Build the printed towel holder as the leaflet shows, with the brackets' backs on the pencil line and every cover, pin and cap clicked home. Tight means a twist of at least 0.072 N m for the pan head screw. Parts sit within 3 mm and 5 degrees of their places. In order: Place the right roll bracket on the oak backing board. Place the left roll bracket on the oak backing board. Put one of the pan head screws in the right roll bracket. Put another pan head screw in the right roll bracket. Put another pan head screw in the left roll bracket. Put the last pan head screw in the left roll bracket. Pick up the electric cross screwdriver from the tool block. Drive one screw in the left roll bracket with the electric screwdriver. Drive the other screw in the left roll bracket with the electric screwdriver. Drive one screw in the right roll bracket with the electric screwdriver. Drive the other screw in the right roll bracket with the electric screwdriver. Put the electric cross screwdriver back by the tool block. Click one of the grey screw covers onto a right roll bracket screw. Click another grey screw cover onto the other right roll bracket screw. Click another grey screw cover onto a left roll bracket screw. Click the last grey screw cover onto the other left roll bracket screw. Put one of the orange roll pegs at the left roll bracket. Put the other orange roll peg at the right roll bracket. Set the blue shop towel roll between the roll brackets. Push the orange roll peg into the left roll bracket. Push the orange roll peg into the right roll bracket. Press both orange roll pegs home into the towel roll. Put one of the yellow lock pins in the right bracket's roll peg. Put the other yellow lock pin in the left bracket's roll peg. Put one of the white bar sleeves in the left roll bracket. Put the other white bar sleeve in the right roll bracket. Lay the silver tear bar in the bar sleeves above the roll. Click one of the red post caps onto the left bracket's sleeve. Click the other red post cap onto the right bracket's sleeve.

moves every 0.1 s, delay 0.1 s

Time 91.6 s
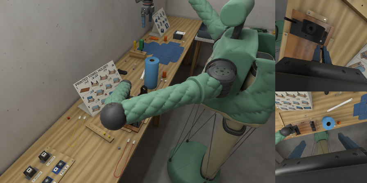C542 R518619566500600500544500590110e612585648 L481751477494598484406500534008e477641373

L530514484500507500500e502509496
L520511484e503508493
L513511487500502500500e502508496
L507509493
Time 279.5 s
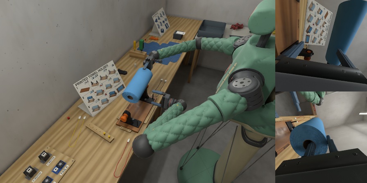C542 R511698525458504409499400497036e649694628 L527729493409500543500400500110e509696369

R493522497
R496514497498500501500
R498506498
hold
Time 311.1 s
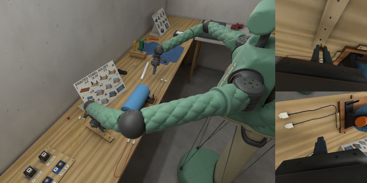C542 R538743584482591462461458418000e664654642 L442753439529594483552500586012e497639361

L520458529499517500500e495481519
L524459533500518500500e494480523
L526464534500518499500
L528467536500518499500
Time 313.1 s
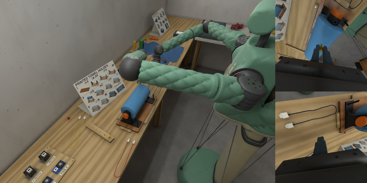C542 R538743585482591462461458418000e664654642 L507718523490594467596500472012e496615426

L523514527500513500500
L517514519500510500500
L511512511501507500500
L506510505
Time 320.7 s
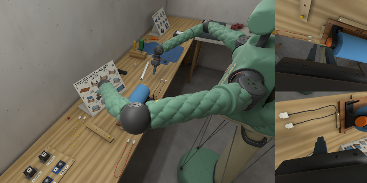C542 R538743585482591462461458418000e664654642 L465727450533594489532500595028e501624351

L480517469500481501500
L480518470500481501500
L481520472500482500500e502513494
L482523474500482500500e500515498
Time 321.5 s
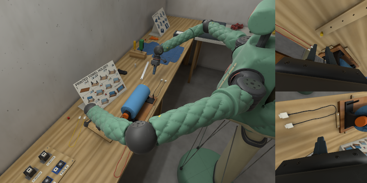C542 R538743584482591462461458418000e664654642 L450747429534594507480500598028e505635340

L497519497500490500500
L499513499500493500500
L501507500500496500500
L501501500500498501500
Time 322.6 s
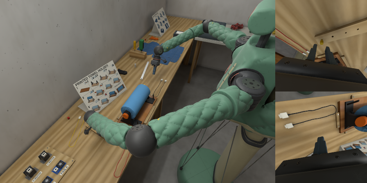C542 R538743584482591462461458418000e664654642 L448754429532594511468500595028e505638341

hold
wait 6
L502506500
L502513501
L502516500500500499500
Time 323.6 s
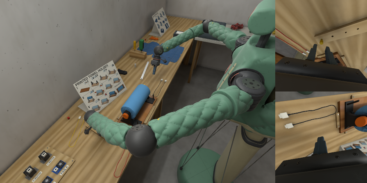C542 R538743584482591462461458418000e664654642 L449756429532594511468500595028e505640342

L502514500
L502511500
L501508500
L501503500
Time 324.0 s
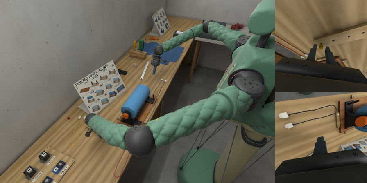C542 R538743584482591462461458418000e664654642 L449762429533594511468500595028e504643343

hold
L501498500500500501472
hold
hold
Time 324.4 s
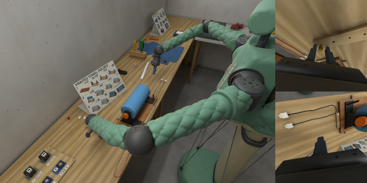C542 R538743584482591462461458418000e664654642 L449763429532594511468500595028e504643343

hold
hold
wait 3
L501489499
L502478501500498500500e498491504
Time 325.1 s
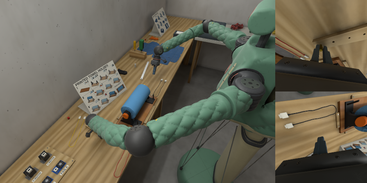C542 R538743584482591462461458418000e664654642 L449763429532594511468500595012e504642343

L503468508500494500500
L506463516500490500500
L508459522500485500500
L511454526500482500500
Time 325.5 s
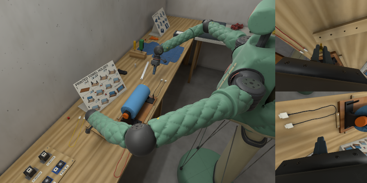C542 R538743584482591462461458418000e664654642 L450750434531594514458500591012e506635340

L515454528500481499500
L519455529500481499500e500482502
L525458530500481500500e501481501
L530463530500481500500e501480502
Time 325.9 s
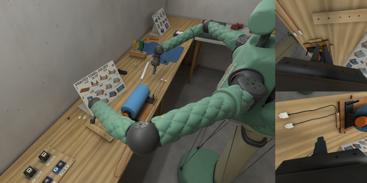C542 R538743584482591462461458418000e664654642 L456732445526594522435500576012e508626336

L535472529501481500500
R501498500 L537481527501482500500
L536493523500484499500
L532501519500487499500e496508505
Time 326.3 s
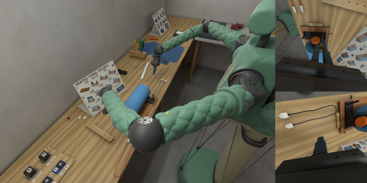C542 R538743585482591462461458418000e664654642 L471722457518594529417499556012e509620335

L525507513500490500500e495514506
L518508508500493500500e495510507
L510508505500496500500
L505508502
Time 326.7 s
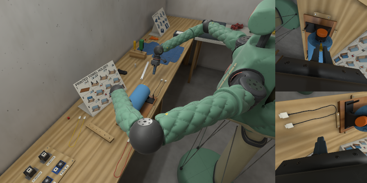C542 R538743585482591462461458418000e664654642 L480725463515594530410500544012e509623335

hold
hold
L501499499
hold
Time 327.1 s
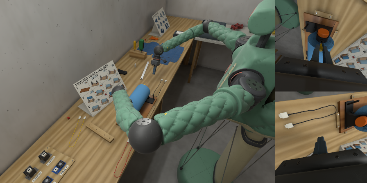C542 R538743585482591462461458418000e664654642 L480727463515594531410500544012e509624336

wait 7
L500502498
L499506497
L500508498
L501508499
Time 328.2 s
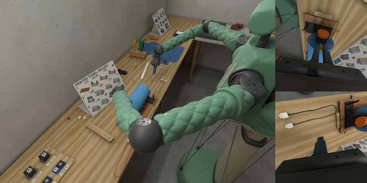C542 R538743585482591462461458418000e664654642 L480729463515594531410500544012e508625336

L501508499
L501508499
L501509499
L501509500
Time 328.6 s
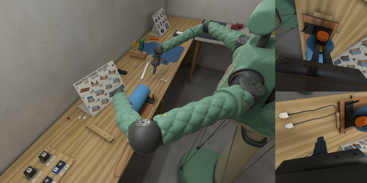C542 R538743585482591462461458418000e664654642 L480732463515594531410500544012e508626336

L502510500
L502511500
hold
L501508500
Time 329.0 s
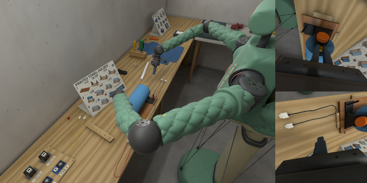C542 R538743585482591462462458418000e664654642 L480733463515594531410500544012e508627337

hold
hold
L501505500
L501501499
L501499499
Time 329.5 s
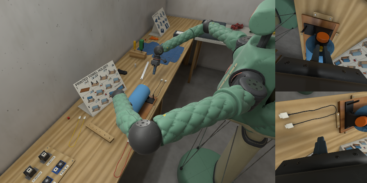C542 R538743585482591462461458418000e663654642 L480733463515594531410500544012e508627337

L501496499
hold
hold
R497499509501496498500 L501496499501499500511
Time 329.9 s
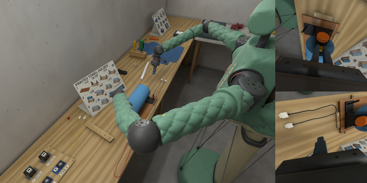C542 R538743585482591462461458418000e664654642 L480733463515594530410500544012e508627337

R491500519502492496500 L500494499
R484500530503488495500 L499484498500500500500
R481501536504485494534 L497475493e501490500
R479500540505484494500 L490478481
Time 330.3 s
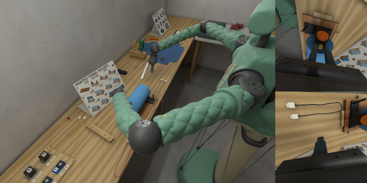C542 R532744596494593464473463411006e655654641 L479728462515594531410500544023e509625335

R478500539505484494500 L483486468
R477499539506484494500e450500486 L483496463
R477498538506484494500e448499484 L487504467
R476498539507484494500e449499482 L492507476
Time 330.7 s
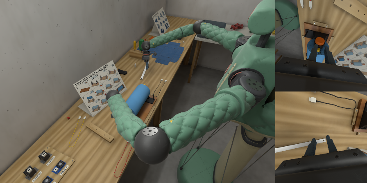C542 R523744613511595471491472405034e639653637 L472726449515594531410500544023e515625325

R476500541507483495500e448501480 L497506485
R475499541508483496500 L500502494
R476498541508484496500
R475500541508483496500 L502498500
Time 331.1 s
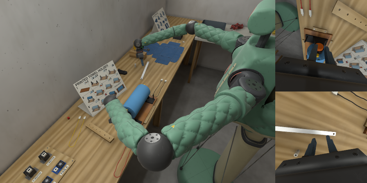C542 R512744630523596484513481403034e621652630 L471728445515594531410500544023e516627323

R474501541508483497500
R474502540509484498500
R473504539510484498500
R476509534509484498500
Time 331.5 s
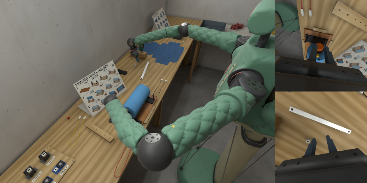C542 R500745647529596501535490407034e604653620 L471728445515594531410500544023e516626322

R479514528508485499500
R487518518507487500500
R493519510506489500500
R498515505505492500500
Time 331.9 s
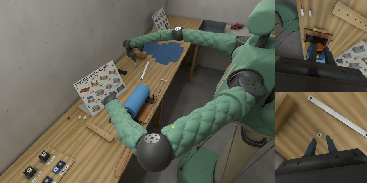C542 R493752655529594515551497414034e593658611 L471728445515594531410500544023e516626323

R499510502504495500500
R501505500
hold
L501499500
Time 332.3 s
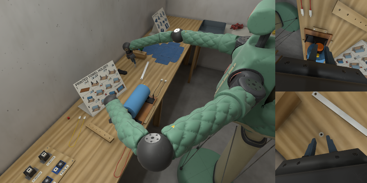C542 R492756656529594519555500417034e592660609 L471728444515594531410500544023e516626322

hold
hold
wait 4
R507505502
R512512504500500501500
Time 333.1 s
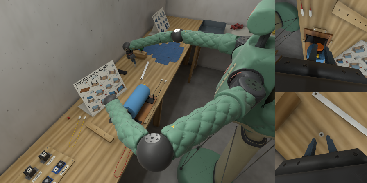C542 R493756656529594519555500417034e592660610 L471728444515594531410500544023e516626323

R512516505
R508514504
R505512501
R503509500
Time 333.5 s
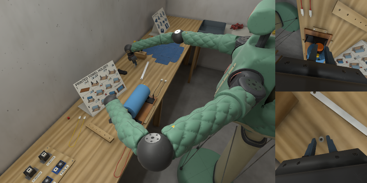C542 R496763658528594519555500417034e594663610 L471728445515594531410500544023e516626322

R502505499
hold
hold
R503497500500500500494
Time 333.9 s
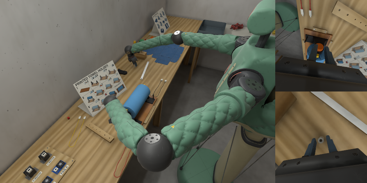C542 R496765658528594519555500417034e594664610 L471728444515594531410500544023e516626322

hold
hold
R502499500500500500494
hold
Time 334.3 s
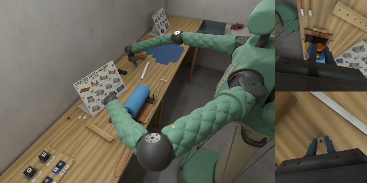C542 R496765658528594519555500417022e594664610 L471728445515594531410500544023e516626322

R502498499500500500494
hold
R502498500500500500494
hold
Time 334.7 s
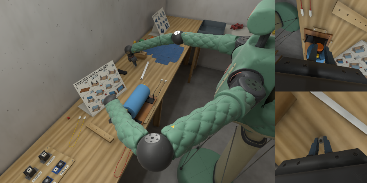C542 R496765657529594519555500417016e593664609 L471728444515594531410500544023e516626322

R502499500500500500494
hold
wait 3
R503498500
R503497501
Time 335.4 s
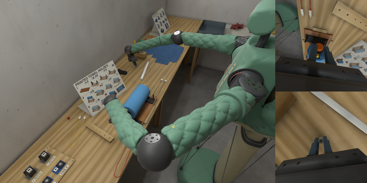C542 R496765657529594519555500417016e593665609 L471728444515594531410500544023e516626322

hold
hold
hold
R501489496500498501500 L497498491
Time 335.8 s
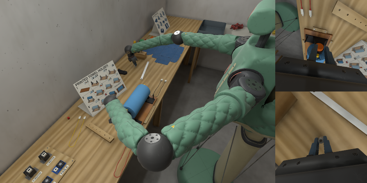C542 R496765658529594519555500417016e593664609 L471728445515594531410500544023e516626322

R499479490500496501500 L492498481
R496469478500492500500 L488498473
R493466465499489500500 L486498470
R492465457499486500500 L487498472
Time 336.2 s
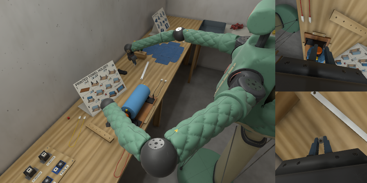C542 R494754649526594522564501423016e598655615 L466728434515594531410500544023e521628316

R496468455500485500500e497480501 L490499478
R499471452500485500500 L493499485e497500504
R501472451499485499500 L496499491
R502474450499484499500 L499498496
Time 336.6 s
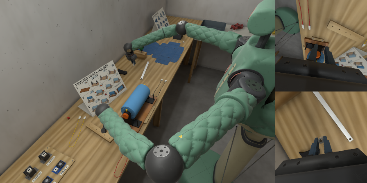C542 R492742629520594528579501439016e601645619 L462728427515594531410500544023e523629314

R503474449499484500500
R505476446500484500500
R506477448500484500500
R507479447499484499500
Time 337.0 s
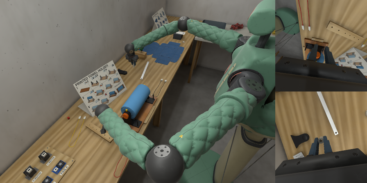C542 R493732607513594532591501460016e603637620 L462728427515594531410500544023e523629313

R507480447499485499500e490488492
R508482447500485500500
R508482446500484500500
R509484444500484500500
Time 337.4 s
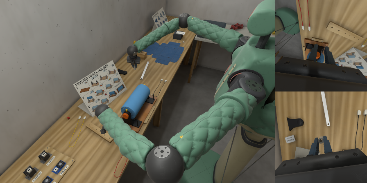C542 R496724584506594534598501482016e601631619 L462728427515594531410500544023e523629313

R508485445499485500500
R508486445499485500500
R509487446500484499500
R509489445500484499500
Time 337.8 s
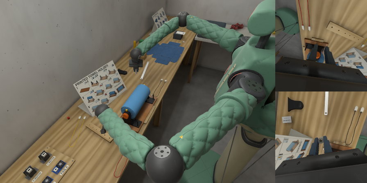C542 R498719561498594534600500504016e596627615 L462728427515594531410500544023e523629313

R509489444500484500500e477494480
R509491444500485500500
R509492443500484500500
R509494442499484500500
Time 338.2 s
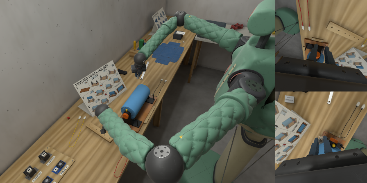C542 R501716537491594534596500527016e588624608 L462728427515594531410500544023e523629314

R508494443499484500500
R508497443500484500500
R507499443500485500500
R506501443499485500500
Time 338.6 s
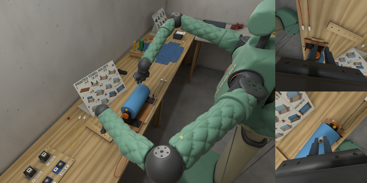C542 R504715512483594530587500549016e579624597 L462728427515594531410500544023e523629314

R505502442499484500500e472505466
R504506443500484500500e471505462
R503509443500484500500
R502513443500484500500
